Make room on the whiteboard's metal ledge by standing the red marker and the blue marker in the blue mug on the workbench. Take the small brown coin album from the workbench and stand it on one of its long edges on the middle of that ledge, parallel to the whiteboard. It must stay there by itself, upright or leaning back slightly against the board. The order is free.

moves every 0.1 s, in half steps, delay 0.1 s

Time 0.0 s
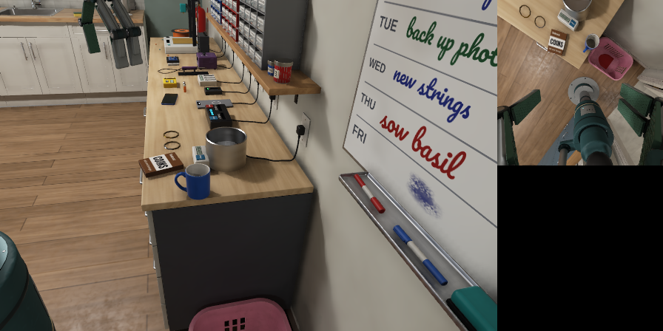C532 R420553449505600500572497430164e342442311

hold
R500504500
R500512500e500512500
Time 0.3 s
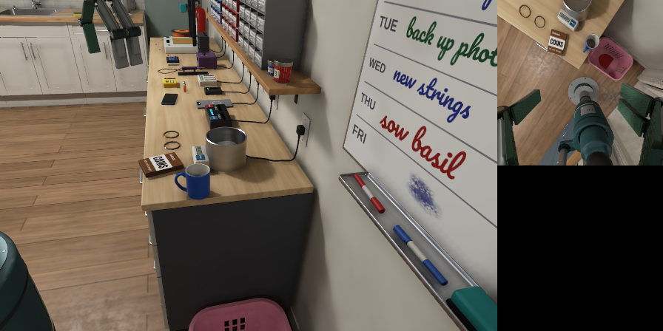C532 R420554449505600500572497430164e342442311

R500524500e500528500
R500536500e499540498
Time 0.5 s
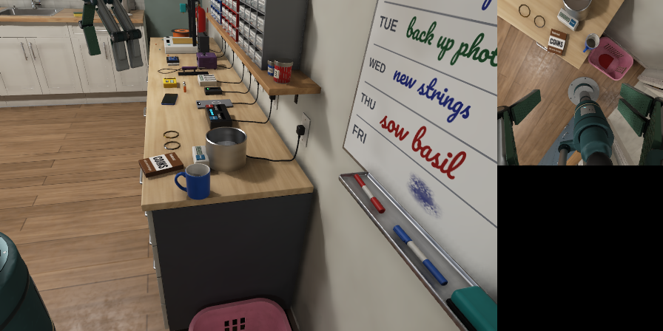C532 R420556449505600500572497430164e342445311

R500544500e500542500
R500552500e501540502
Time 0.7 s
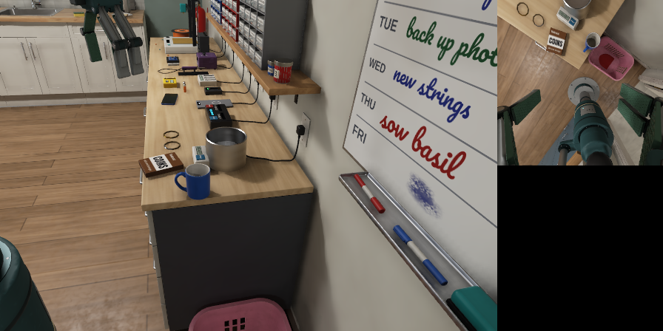C532 R420561449505600500572497430164e342449311

R500548500e501540502
R500542500e500540500
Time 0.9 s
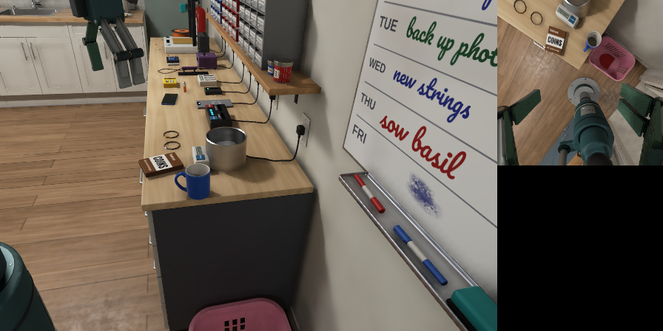C532 R420567449505600500572497430164e342454311

R500538500e500540500
R500540500e500540500
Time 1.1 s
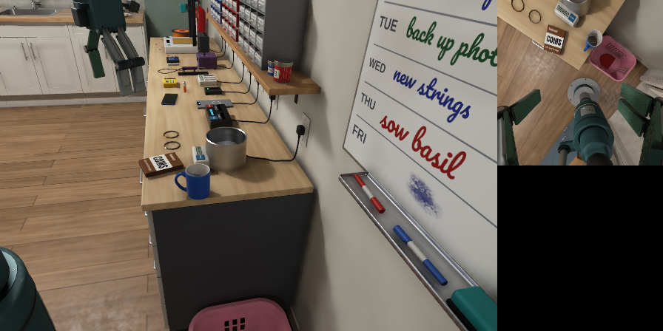C532 R420572449505600500572497430164e342458311

R500542500e500540500
R500538500e500540500
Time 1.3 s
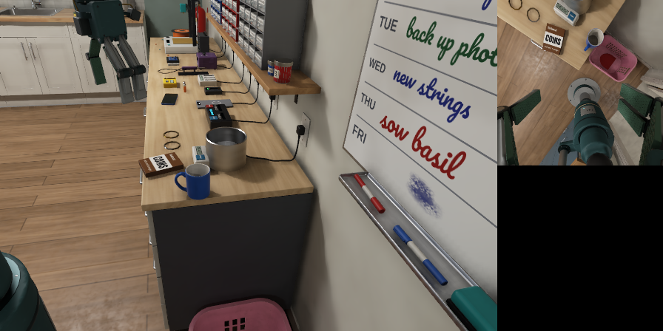C532 R420576449505600500572497430164e342463311

R500538500e499540498
R500538500e500540500
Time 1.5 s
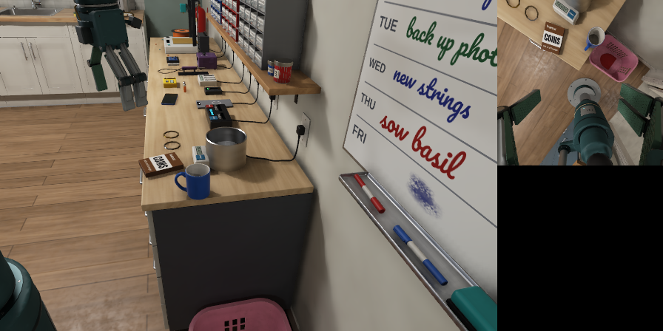C532 R420580449505600500572497430164e342467311

R500542500e500540500
R500538500e500540500
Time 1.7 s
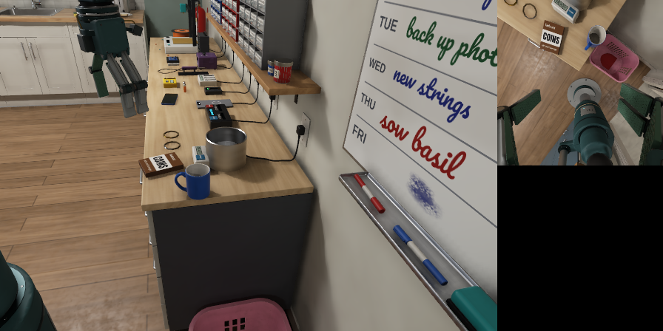C532 R420585449505600500572497430164e342471311

R500538500e499540498
R500540500e500540500
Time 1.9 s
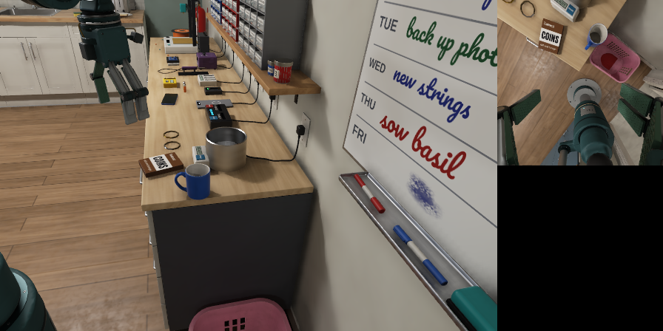C532 R420589449505600500572497430164e342476311

R500538500e499540498
R500528500e498542497
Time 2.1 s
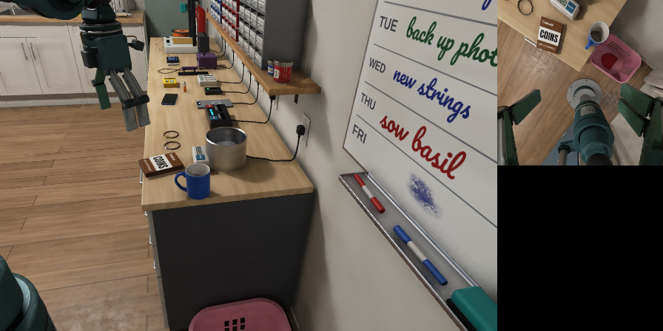C532 R420593449505600500572497430164e342480311

R500518500e498532497
hold
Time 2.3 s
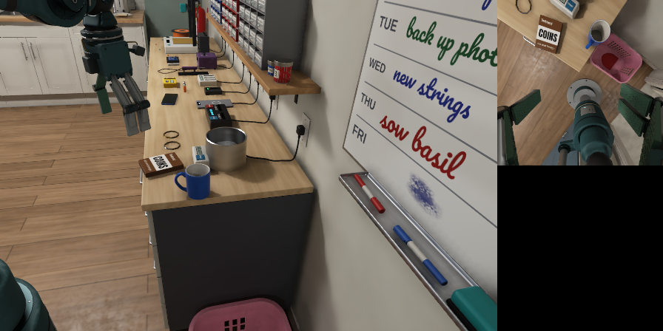C532 R420596449505600500572497430164e342484311

hold
hold
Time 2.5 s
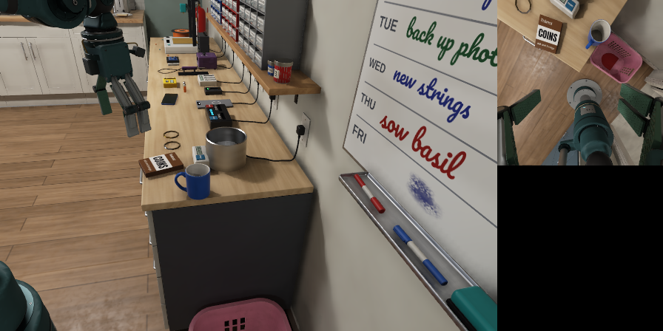C532 R420595449505600500572497430164e342484311

hold
hold
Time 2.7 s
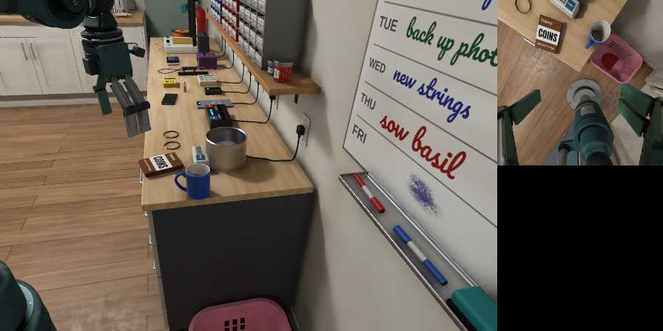C532 R420596449505600500572497430164e342484311

R521500489500508500493
R544498476500518500482
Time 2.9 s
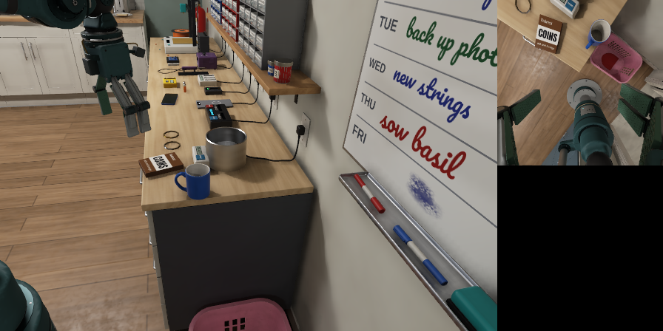C532 R422596448505600500570497429164e341484311

R566496465503526501500
R577496458502530499469
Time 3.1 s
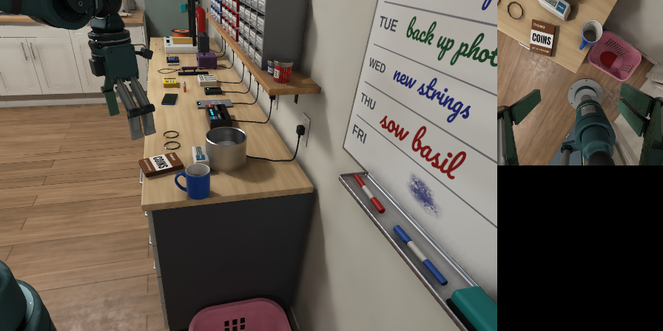C532 R429595444504600501563498422159e338484313

R586496452501534497500
R590496452500536496480
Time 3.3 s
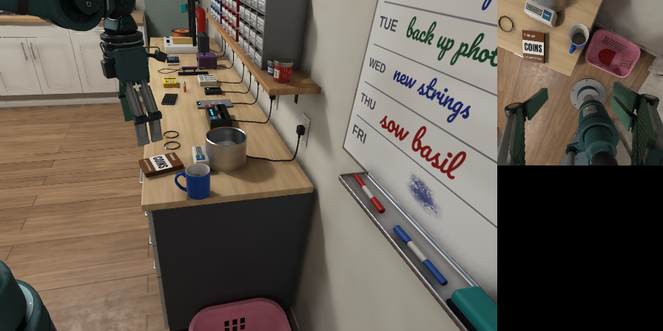C532 R438595439503600502553500415133e335484317

R592494451500536496500
R590496452500536496487
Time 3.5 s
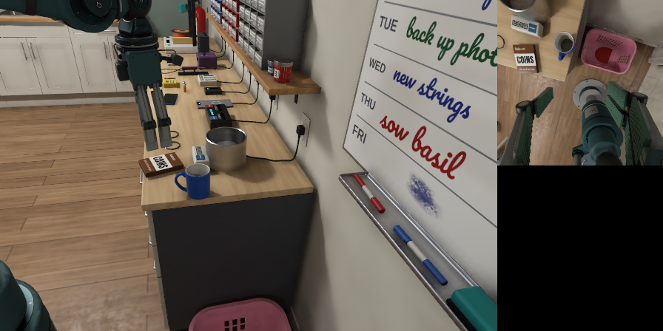C532 R448594434503600502540501409120e334483322

R590496452497536495500
R590496452497536495487
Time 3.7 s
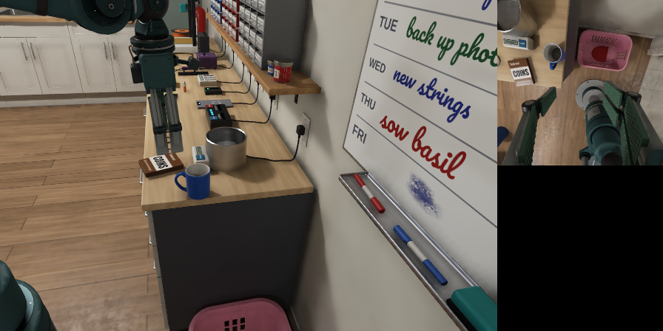C532 R458594428503600502527501404108e334482327

R590494452497536495500
R589494450498536494487
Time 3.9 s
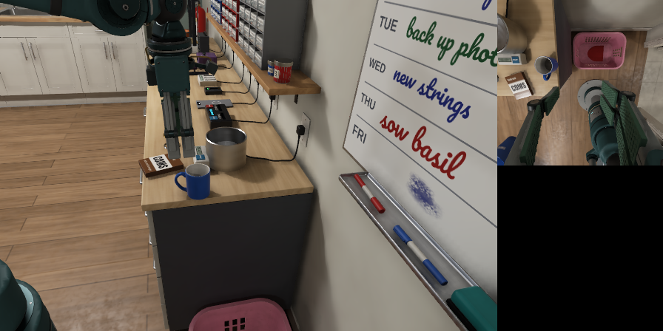C532 R468593423503600502514502401095e336481332

R591496453498536494500
R590496452498536497487
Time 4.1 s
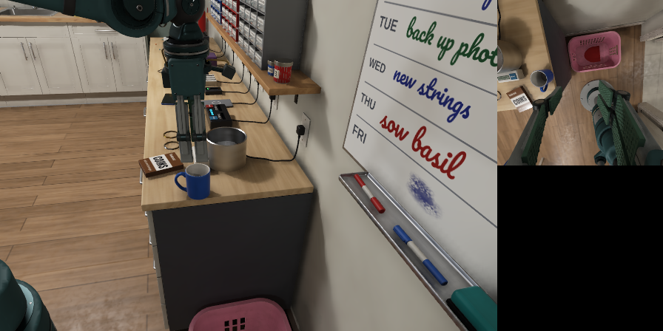C532 R477592417504600503500503400083e339480337

R593494452498536497500
R590494452498536497487
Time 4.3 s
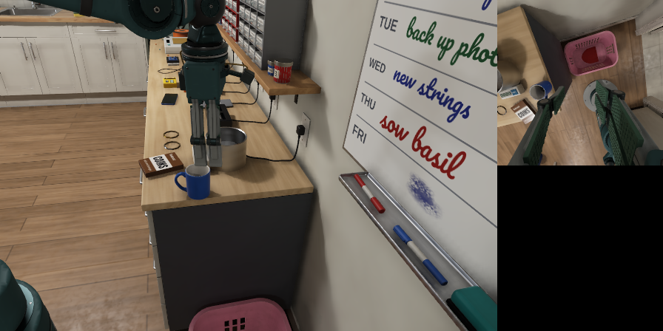C532 R488592412504600502487503401070e344479341

R590496452497536495500
R592496451498536494488
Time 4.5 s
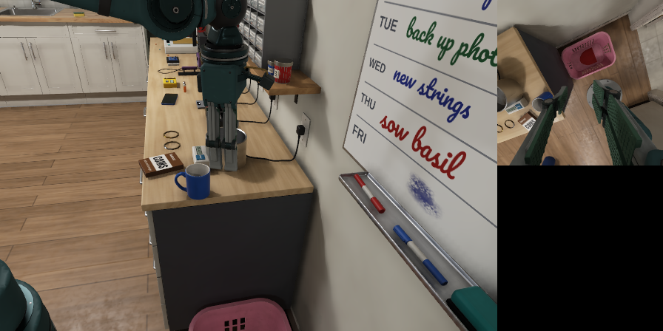C532 R497591406504600502473503404058e350478345

R590494452500536496500
R590494452498536497490
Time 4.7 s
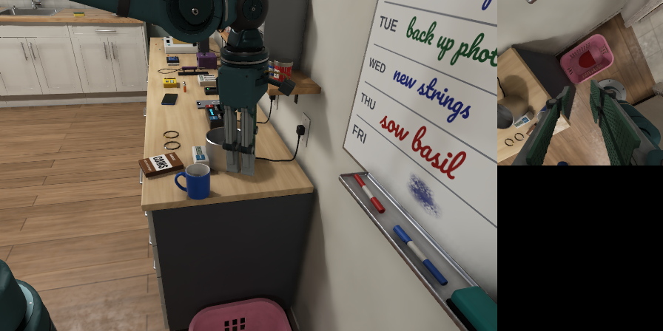C532 R507591401505600502460504408047e356477348

R591496453498536497500
R592496451500536496495
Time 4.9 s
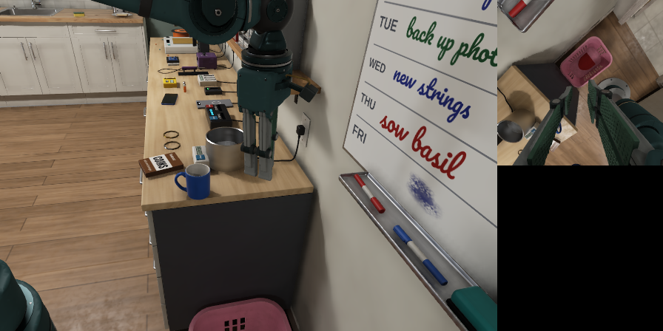C532 R517590396505600502448504415036e363477351

R592496451500536496500
R591494453500536496496
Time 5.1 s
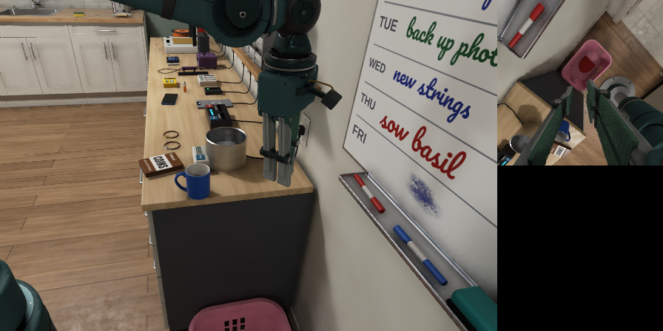C532 R527590390505600502437505423031e370477352

R591494453500536496500
R592494451498536497500
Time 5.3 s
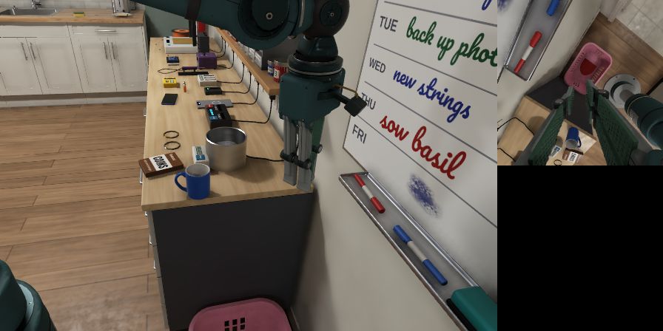C532 R537589385506600502427505432027e378478354

R592496451499536498500
R591498453501536497497
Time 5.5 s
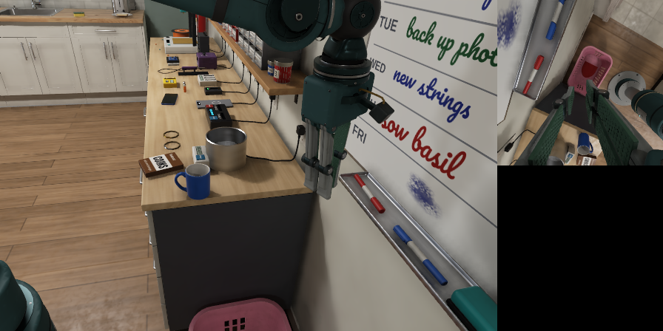C532 R547588379505600501418505443027e387479354

R592500455500536496500
R594506461500534496500
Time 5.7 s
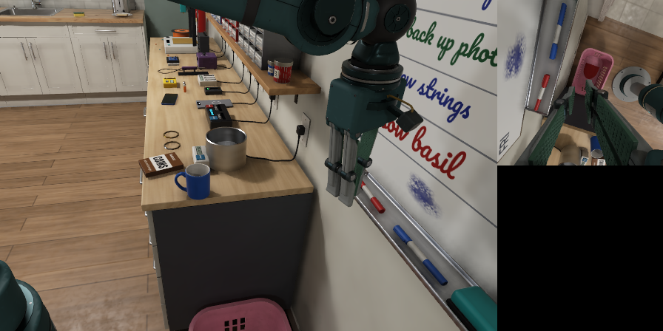C532 R557588374506600501411505455024e396481355

R592516469500532496500
R587524480500528496500
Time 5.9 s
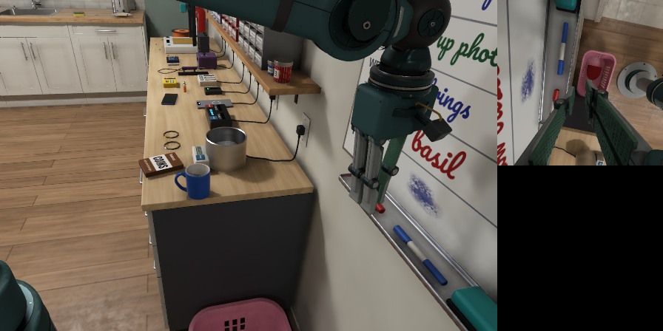C532 R567590370506600501406506466024e405483355

R571526488500520496500
R552524493501514497500
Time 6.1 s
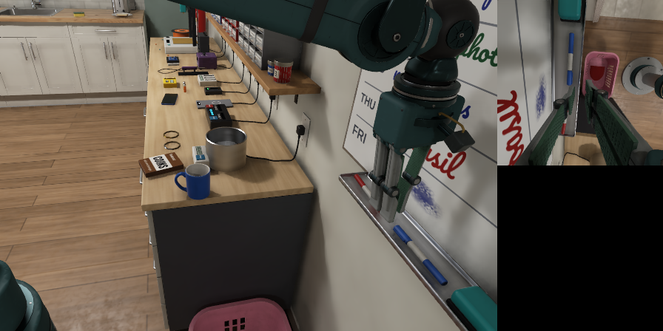C532 R575593369506600500404506474024e413485355

R528514499
R510504501498502497500
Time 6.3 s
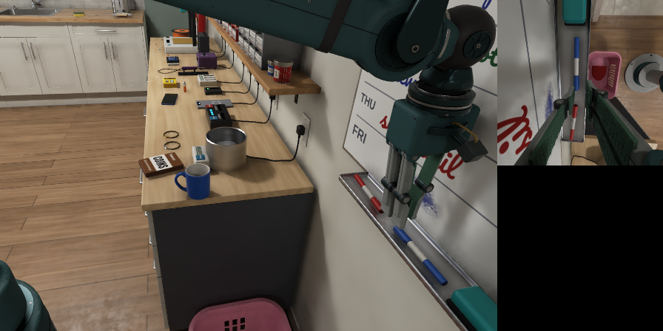C532 R579595368506600501403506477024e416487355

hold
hold
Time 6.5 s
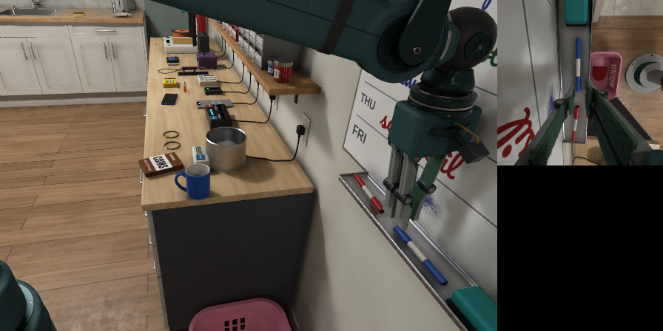C532 R579594368507600500403507477024e416487355

R505522504
R509544506
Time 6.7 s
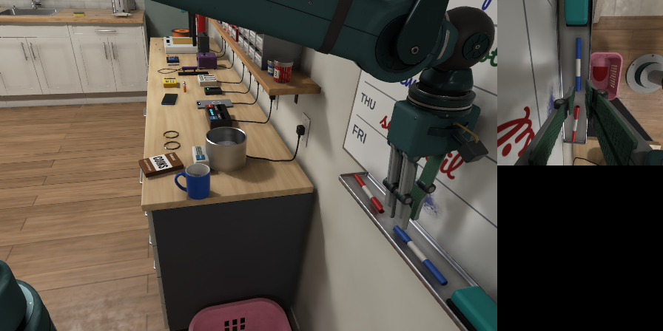C532 R579596369507600500403507477024e416487355

R510548505
R504538502
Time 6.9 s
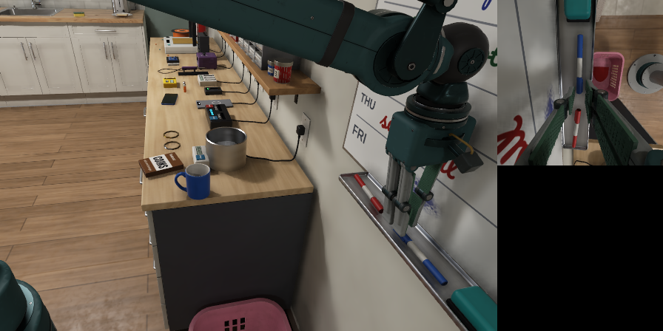C532 R580602369507600500403507477024e419488356

R503526501
R502514499
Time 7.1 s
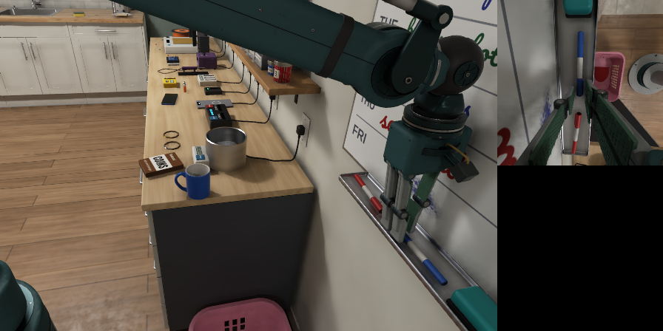C532 R580605369508600499403507477024e420488356

hold
hold
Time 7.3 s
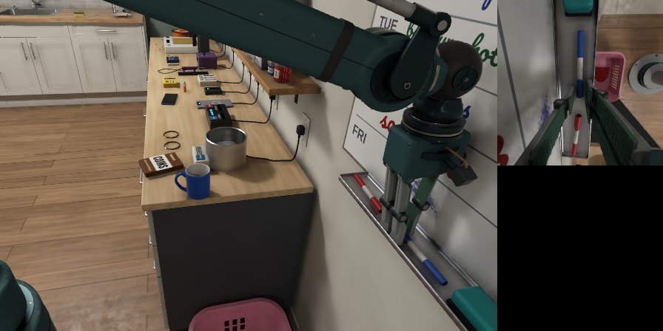C532 R580605369507600500403507477024e420488356

R500500500500500500476
hold
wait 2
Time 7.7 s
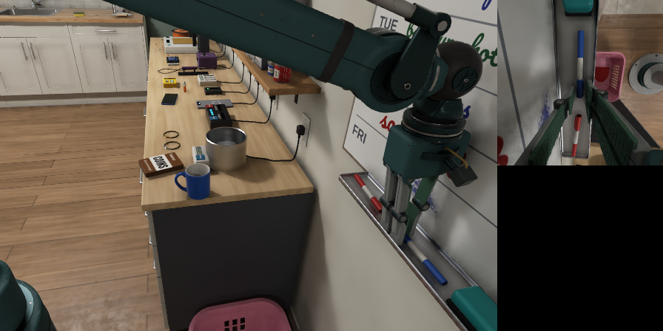C532 R580606369508600500403507477024e420488356

hold
hold
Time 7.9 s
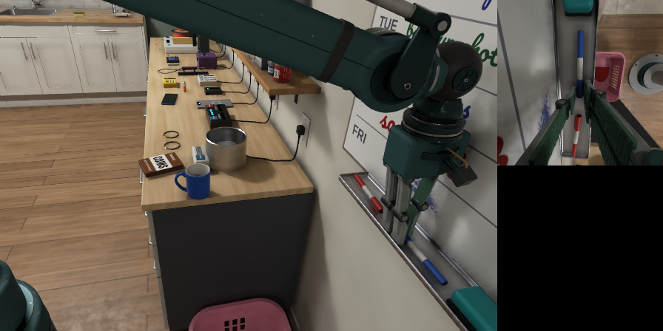C532 R580606369508600500403507477016e420488356

hold
hold
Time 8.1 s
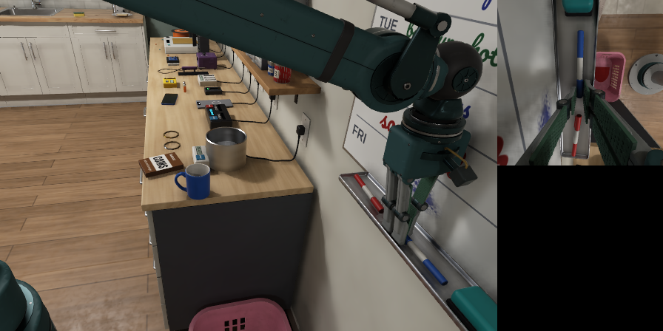C532 R580606369508600500403507477015e420488356

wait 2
R490476499502502499500
R477452501
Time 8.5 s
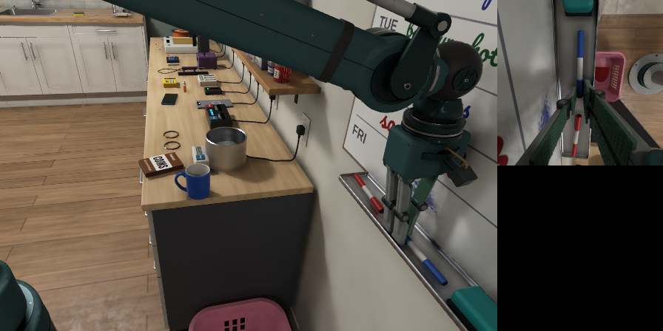C532 R580604369507600500403507477015e419488356

R447448506507508496500
R423462514515518493500
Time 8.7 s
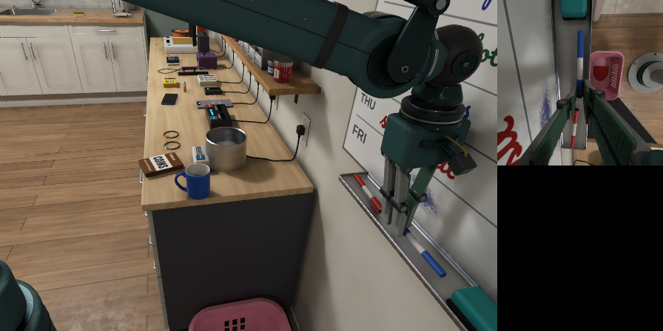C532 R575598370509600501402509480015e412485355

R414470529520524490500
R424482549521526491500
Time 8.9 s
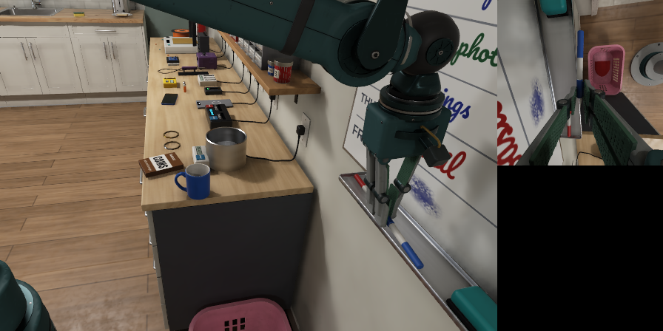C532 R565594373514599507402515490015e399481354

R452496573522528493500
R480508591523528492500
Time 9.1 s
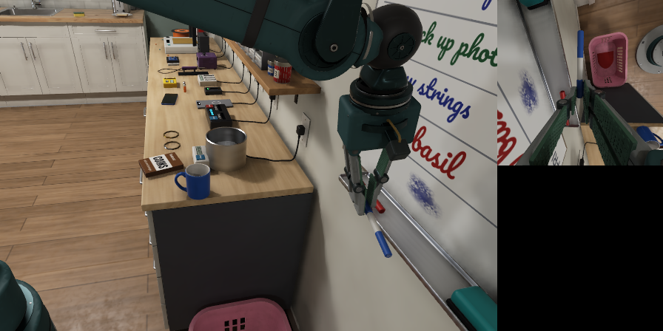C532 R559594380519597513402519502015e390479354

R494514601525526491500
R491512601524528489500
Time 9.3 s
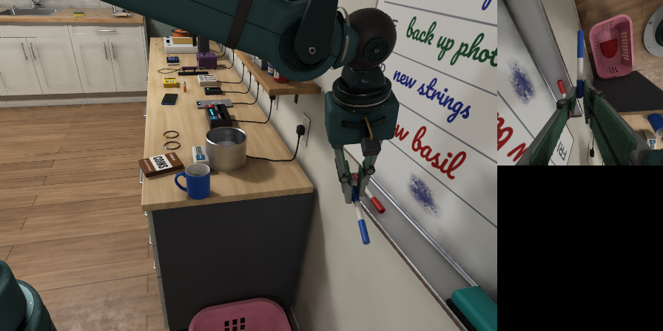C532 R558595391524595518403521514015e388479354

R487512599526528488500
R481512596526528488500
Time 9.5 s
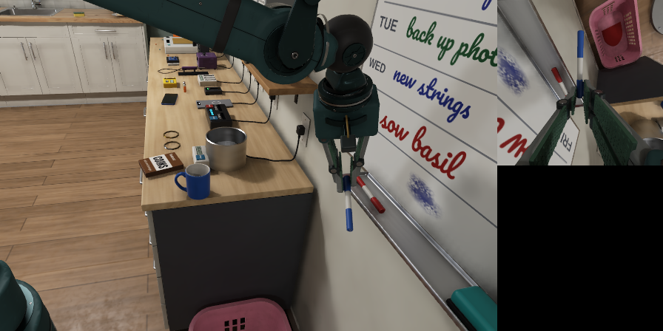C532 R557596402530593523407524527015e384478355

R473512591526526488500
R463512588526526488500
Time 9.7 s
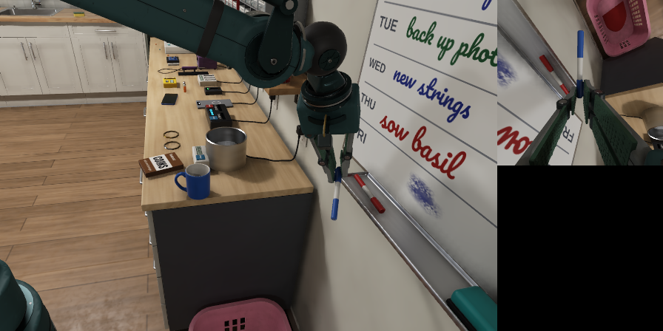C532 R554598412537589527411525539015e380478355

R453512582526528488500
R445514581524528489500
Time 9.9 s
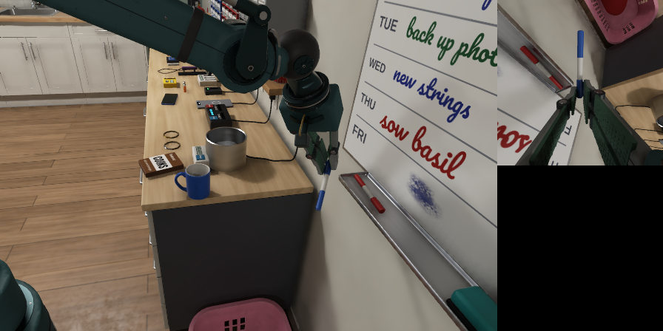C532 R550599421544584530418525551015e374477354

R435512577524526489500
R429512574524526489500
